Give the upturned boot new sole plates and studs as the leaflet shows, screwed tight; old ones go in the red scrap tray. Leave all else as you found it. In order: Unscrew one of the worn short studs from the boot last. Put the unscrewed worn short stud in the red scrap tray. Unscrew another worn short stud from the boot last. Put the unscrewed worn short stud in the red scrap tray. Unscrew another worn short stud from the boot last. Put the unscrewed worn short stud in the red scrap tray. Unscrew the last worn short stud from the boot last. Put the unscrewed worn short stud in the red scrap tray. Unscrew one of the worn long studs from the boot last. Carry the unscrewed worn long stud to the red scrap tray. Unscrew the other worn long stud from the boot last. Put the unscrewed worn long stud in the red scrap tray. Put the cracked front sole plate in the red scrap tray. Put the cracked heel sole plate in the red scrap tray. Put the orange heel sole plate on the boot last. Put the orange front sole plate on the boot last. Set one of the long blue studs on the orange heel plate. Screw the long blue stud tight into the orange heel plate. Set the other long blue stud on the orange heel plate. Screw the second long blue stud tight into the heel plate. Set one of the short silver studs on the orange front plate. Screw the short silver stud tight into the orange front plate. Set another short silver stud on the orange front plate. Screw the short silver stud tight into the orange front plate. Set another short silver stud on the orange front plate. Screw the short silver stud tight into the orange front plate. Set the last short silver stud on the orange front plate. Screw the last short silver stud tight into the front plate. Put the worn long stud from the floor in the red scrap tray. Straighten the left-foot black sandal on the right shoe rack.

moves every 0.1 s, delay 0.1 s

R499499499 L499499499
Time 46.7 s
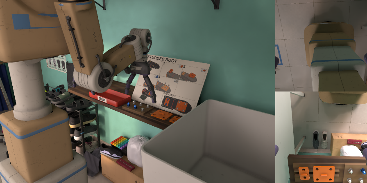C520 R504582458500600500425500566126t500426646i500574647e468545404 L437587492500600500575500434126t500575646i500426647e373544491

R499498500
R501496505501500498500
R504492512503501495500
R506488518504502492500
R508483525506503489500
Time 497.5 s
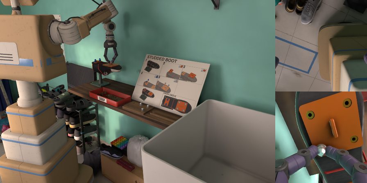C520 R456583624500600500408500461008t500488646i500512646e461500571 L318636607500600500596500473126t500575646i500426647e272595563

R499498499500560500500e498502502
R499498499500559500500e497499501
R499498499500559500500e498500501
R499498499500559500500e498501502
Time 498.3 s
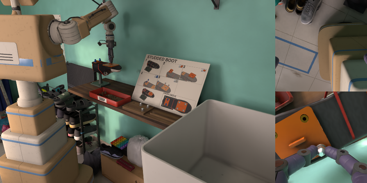C520 R456583624500600500477500597008t500488646i500512646e461500572 L318636607500600500596500473126t500575646i500426647e272595563

R499498499500560500500
R500498499500558500500e500506503
R500498499500554500500e499503502
R499498499500535499500
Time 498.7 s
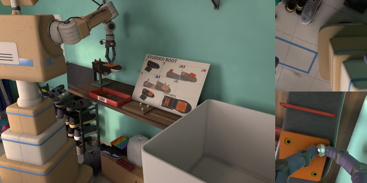C520 R456583624499600500560501580008t500488646i500512646e461501572 L318636607500600500596500473126t500575646i500426647e272595563

hold
hold
hold
Rt500510496i500485494
R500498499500499500500t500499500i500499500
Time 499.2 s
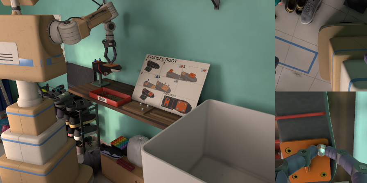C520 R456583624500600500575500566008t500488646i500512646e461501572 L318636607500600500596500473126t500575646i500426647e272595563

R500498499500496500500t500498500i500502500
R499498498500490500500t500496500i500504500
R499498498500471500500i500504499e497494499
R499498499500452500500i500503500
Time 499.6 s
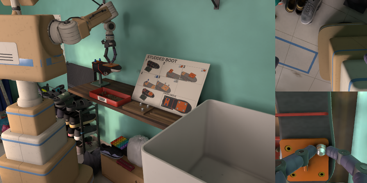C520 R456583624500600500567500574015t500484646i500515647e461501572 L318636607500600500596500473126t500575646i500426647e272595563

R499498499500443500500t500499500
R499498499500443500500
R499499498500441500500t500499500i500501500
R499499498500442501500e498498500
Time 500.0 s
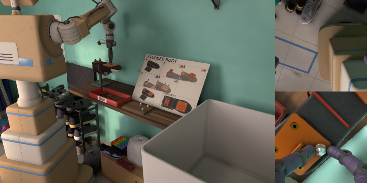C520 R456582624500600500491500600018t500482646i500517647e459497571 L318636607500600500596500473126t500575646i500426647e272595563

R500498499500442501500e500503501
R500499499500442500500
R499499499500441500500e498500501
R499498498500442500500e499502501
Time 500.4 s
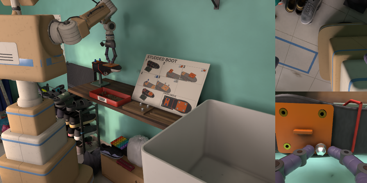C520 R456582624500600500418500558019t500482646i500518646e459496571 L318636607500600500596500473126t500575646i500426647e272595563

R500499498500442500500
R500499499500441500500e498502502
R499498499501441500500
R499499498501442500500e500502502
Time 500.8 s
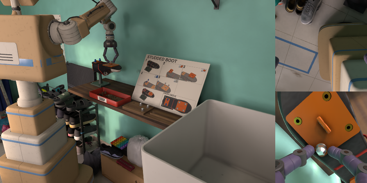C520 R456582625500600500403500476020t500482646i500518647e459496571 L318636607500600500596500473126t500575646i500426647e272595563

R499499498500442500500e499503502
R499499499500442500500e497502503
R500499499500442499500e498502502
R500498499501442499500
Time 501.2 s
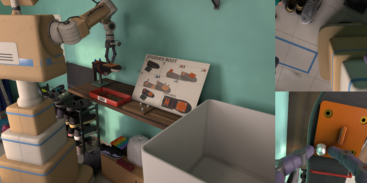C520 R456583624500600500454500411020t500482646i500518647e459496571 L318636607500600500596500473126t500575646i500426647e272595563

R500499499500441500500e499502501
R499499499500441500500e499503502
R499499499500441500500e499503502
R499498498500442500500e499503502
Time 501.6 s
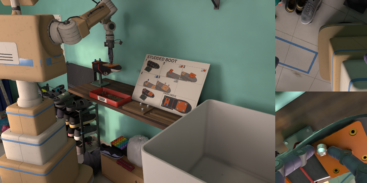C520 R456583624500600500529500404020t500482646i500518647e459497571 L318636607500600500596500473126t500575646i500426647e272595563

R499499498500442500500
R499499499500446500500e498502502
R500498499500465500500
hold
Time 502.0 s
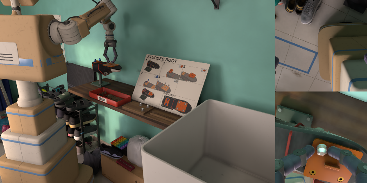C520 R456583624500600500593500463020t500482646i500518647e459497571 L318636607500600500596500473126t500575646i500426647e272595563

hold
hold
Rt500506500i500495500
hold
Rt500506500i500495500
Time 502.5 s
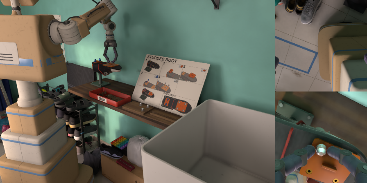C520 R456583624500600500594500467018t500483646i500517647e459497571 L318636607500600500596500473126t500575646i500426647e272595563

Rt500501500i500495500
Rt500505498i500494498
Rt500512494i500484492
Rt500519490i500475486
Rt500520490i500473485
R499498499500512500500
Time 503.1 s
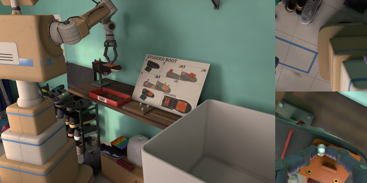C520 R456583624500600500594500467008t500488646i500512646e459497571 L318636607500600500596500473126t500575646i500426647e272595563

R499498499500536500500
R499498498501553500500
R499498498500559500500e502506501
R499498498500559500500
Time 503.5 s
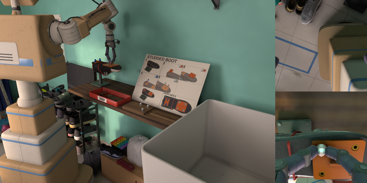C520 R456583624500600500563501422008t500488646i500512646e461499571 L318636607500600500596500473126t500575646i500426647e272595563

R499498499500559500500e497502503
R499498498500560500500e497500502
R499498498500560500500e497501503
R499499499500560500500e497501503
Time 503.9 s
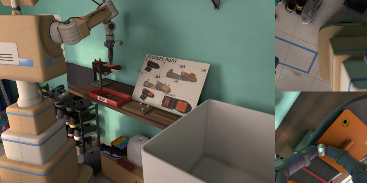C520 R456583624500600500481500402008t500488646i500512646e461500571 L318636607500600500596500473126t500575646i500426647e272595563

R499498499500559500500e496500503
R499498499500559500500e497501503
R499498499500559500500e497500502
R499498499500560500500e497500502
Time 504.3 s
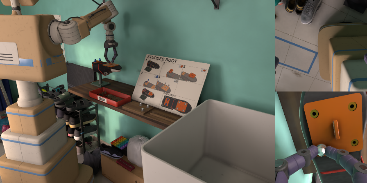C520 R456583624500600500413500451008t500488646i500512646e461500571 L318636607500600500596500473126t500575646i500426647e272595563

R499498499500559500500e497501502
R499499499500560500500e498502502
R499498499500559500500e498501502
R499498499500560500500e498501502
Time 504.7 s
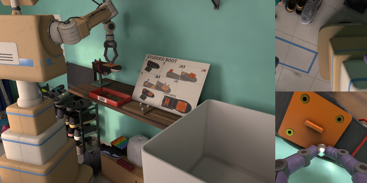C520 R456583624500600500403500525008t500488646i500512646e461500571 L318636607500600500596500473126t500575646i500426647e272595563

R499499499500559500500e498502502
R499498499500559500500e498501501
R499498499500560500500e498502502
R499499499500560500500e498502502
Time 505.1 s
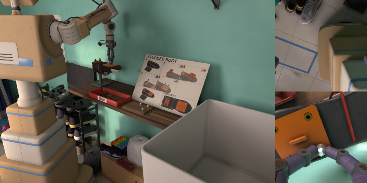C520 R456583624500600500467500594008t500488646i500512646e461500572 L318636607500600500596500473126t500575646i500426647e272595563

R499498499500559500500e499500500
R499498499500559500500
R499499499500559500500
R499498499501547500500
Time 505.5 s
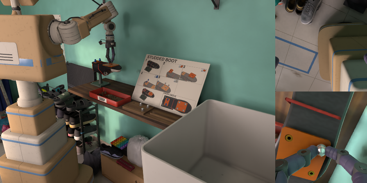C520 R456583624500600499541501591008t500488646i500512646e461501572 L318636607500600500596500473126t500575646i500426647e272595563

R500498499500523500500
R500498499500507500500
hold
hold
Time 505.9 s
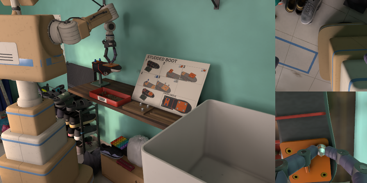C520 R456583624500600500576501565008t500488646i500512646e462503572 L318636607500600500596500473126t500575646i500426647e272595563

hold
Rt500510496i500486494
R499498499500498500500t500501500i500499500
R499498499500495500500t500498500i500502500e497496500
R499498498500489500500t500496500i500504500
R499498498500471499500t500497499
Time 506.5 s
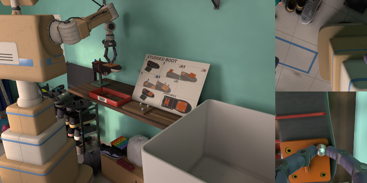C520 R456583624499600500575501567010t500486646i500513646e461502572 L318636607500600500596500473126t500575646i500426647e272595563

R499498499500453500500
R499498499500444500500t500498500
R500498498500442500500i500501500e495490499
R500499498500442500500i500501500
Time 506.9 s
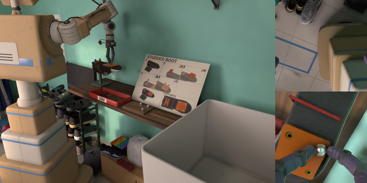C520 R456582624500600500523500597017t500483646i500516646e460500572 L318636607500600500596500473126t500575646i500426647e272595563

R499499499500442500500
R499499499500441500500i500501500e498501501
R500498498500442500500
R500499498500441500500e499501501
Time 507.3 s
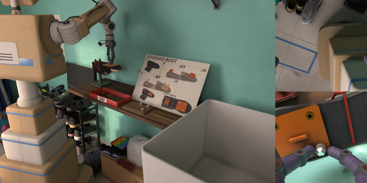C520 R456583624500600500450501587019t500482646i500517646e459497571 L318636607500600500596500473126t500575646i500426647e272595563

R499498499500442500500e499503502
R499499499500441500500
R499499499500442500500e498500501
R499499499500441500500e499501501
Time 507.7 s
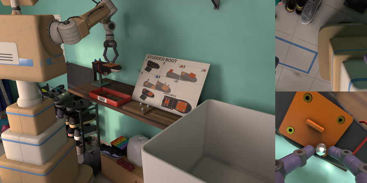C520 R456582624500600500402500519019t500482646i500518646e459496571 L318636607500600500596500473126t500575646i500426647e272595563

R500499498500442500500e500504502
R500499498500442500500
R500499499500441500500e498500501
R499498499500442500500e499502501
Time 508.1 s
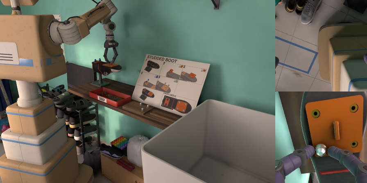C520 R456583624500600500422500438019t500482646i500518646e459496571 L318636607500600500596500473126t500575646i500426647e272595563

R499498499500441500500e499503502
R500499499500443500500
R499499499501441500500e499501501
R499499498501442500500e501503501
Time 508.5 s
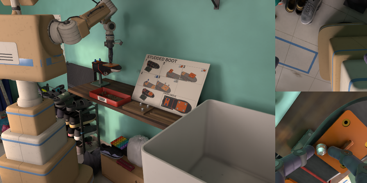C520 R456583624500600500507500400019t500482646i500518646e459496571 L318636607500600500596500473126t500575646i500426647e272595563

R500499498500441500500e500503501
R500498499500442500500
R499499499500446500500e498502502
R499498499500465500500
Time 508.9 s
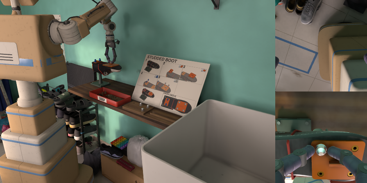C520 R456583624500600500573500432019t500482646i500518646e459496571 L318636607500600500596500473126t500575646i500426647e272595563

hold
hold
hold
Rt500505500i500496500
hold
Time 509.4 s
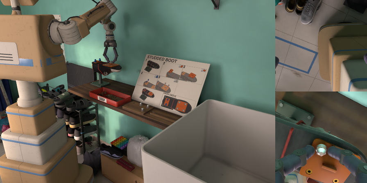C520 R456583624500600500595500468019t500482646i500518646e459497571 L318636607500600500596500473126t500575646i500426647e272595563

Rt500505500i500496500
Rt500505500i500496500
Rt500499500i500498500
Rt500507497i500490496
Rt500514493i500480490
Rt500520490i500473485
R499499499501513500500i500474486
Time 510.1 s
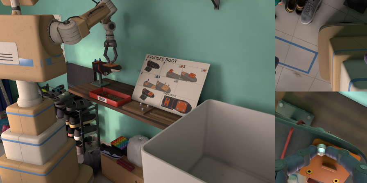C520 R456583624500600500594500467010t500487646i500513646e459497571 L318636607500600500596500473126t500575646i500426647e272595563

R499498499501536500500
R499498498500552500500
R500498498500558500500i500474487
R499498498500560500500e499505503
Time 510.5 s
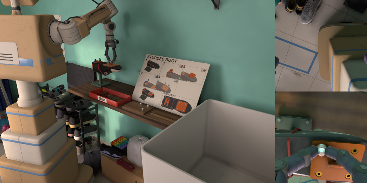C520 R456583624500600500571500430008t500488645i500512646e461499571 L318636607500600500596500473126t500575646i500426647e272595563

R499498498500560500500e497500502
R499498498500559500500e496500503
R499498498500559500500e497501503
R499498498500559500500e497501503
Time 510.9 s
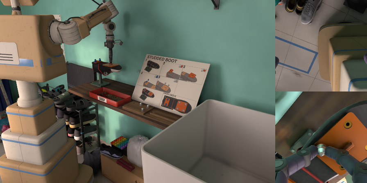C520 R456583624500600500492500400008t500488645i500512646e461500571 L318636607500600500596500473126t500575646i500426647e272595563

R499498498500560500500e497501503
R499498498500559500500e497502503
R499499499500559500500e497501502
R499498499500559500500e497500502
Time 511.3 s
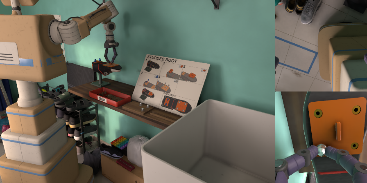C520 R456583624500600500418500442008t500488645i500512646e461500571 L318636607500600500596500473126t500575646i500426647e272595563

R499498499500559500500e497501502
R499499499500560500500e498502502
R499498499500559500500e498502502
R499498499500560500500e497500502
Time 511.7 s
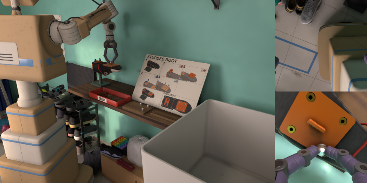C520 R456583624500600500401500514008t500488645i500512646e461500571 L318636607500600500596500473126t500575646i500426647e272595563

R499498499500559500500e498501501
R499498499500560500500e498501501
R499498499500559500500e499502501
R499498499500558500500e499502501
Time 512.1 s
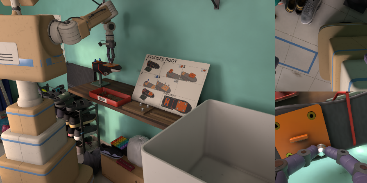C520 R456583624500600500448500586008t500488645i500512646e461500572 L318636607500600500596500473126t500575646i500426647e272595563

R499499499500560500500e499500500
R499498499500560500500
R499498499500559500500
R499499499501547500500
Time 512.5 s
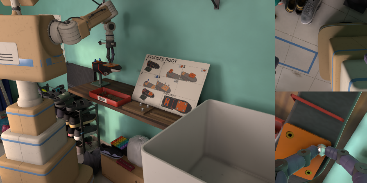C520 R456583624500600499541501591008t500488645i500512646e461500572 L318636607500600500596500473126t500575646i500426647e272595563

R500498499500524500500
hold
hold
hold
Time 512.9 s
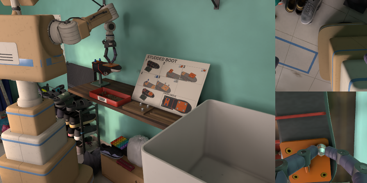C520 R456583624499600499576501565008t500488645i500512646e461503572 L318636607500600500596500473126t500575646i500426647e272595563

Rt500510496i500487494
R499498499501499499500t500499500i500499500
R499498499501496499500t500498500i500502500
R499498498500489500500t500497500i500504500
R499498498500470500500e495493501
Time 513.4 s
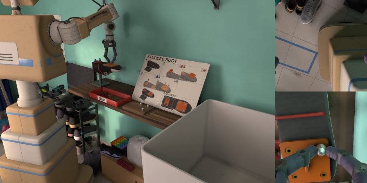C520 R456583624500600500574500567011t500486646i500514646e462503572 L318636607500600500596500473126t500575646i500426647e272595563

R499498499500452500500
R499498498500444500500t500498500
R500498498500442500500i500501500
R500499498500442500500e493489500
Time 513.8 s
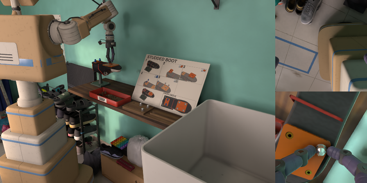C520 R456583624500600500533500595016t500484646i500516646e461499571 L318636607500600500596500473126t500575646i500426647e272595563

R500499499500441500500t500499500e494493501
R499498499500442500500i500501501e497500502
R499499499500442500500
R500499499500441500500e498501502
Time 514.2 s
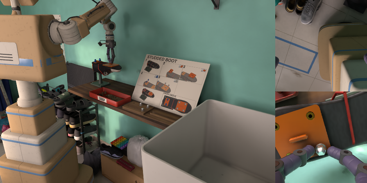C520 R456583624500600500441500581019t500482646i500517646e459497571 L318636607500600500596500473126t500575646i500426647e272595563

R500499498500441500500e500504502
R499499498500442500500
R499499499500442500500e497500501
R499498499500442500500e499502501
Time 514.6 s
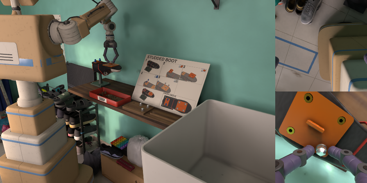C520 R456583624500600500400500507020t500482646i500518647e459496571 L318636607500600500596500473126t500575646i500426647e272595563

R499498499500441500500e500503501
R500499498500441500500
R500499498500442500500e498500501
R499498499501442500500e500503502
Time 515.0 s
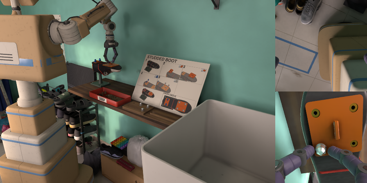C520 R456583624500600500429499429020t500482646i500518647e459496571 L318636607500600500596500473126t500575646i500426647e272595563

R499499499501441500500e500503502
R500499499500442499500
R500499499500442500500e498501501
R499498499500442500500e501505501
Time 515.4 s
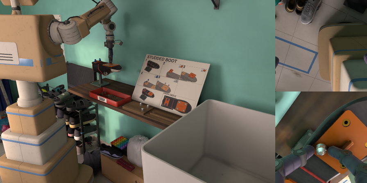C520 R456583624500600500507500400020t500482646i500518647e459496571 L318636607500600500596500473126t500575646i500426647e272595563

R500499498500441500500
R500499498500442500500e498501502
R499499499500446500500e499503502
R499499499500466500500
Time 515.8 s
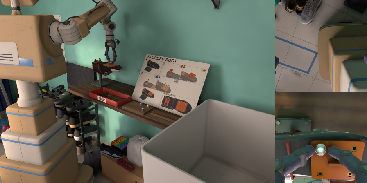C520 R456583624500600500574500432020t500482646i500518647e459496571 L318636607500600500596500473126t500575646i500426647e272595563

R499499499500487500500
hold
hold
Rt500505500i500494500
hold
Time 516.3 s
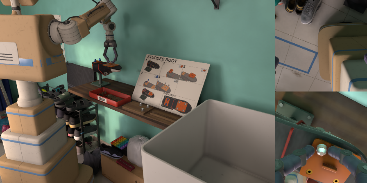C520 R456583624500600500595500468020t500482646i500518647e459497571 L318636607500600500596500473126t500575646i500426647e272595563

Rt500505500
Rt500505500i500499500
Rt500505498i500492497
Rt500512494i500479490
Rt500519489i500469482
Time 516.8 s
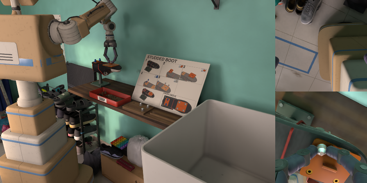C520 R456583624500600500595500467011t500487646i500514647e459497571 L318636607500600500596500473126t500575646i500426647e272595563

Rt500521489i500468481
R500498498501504500500
R500498498501524500500i500469483
R500498499500546500500
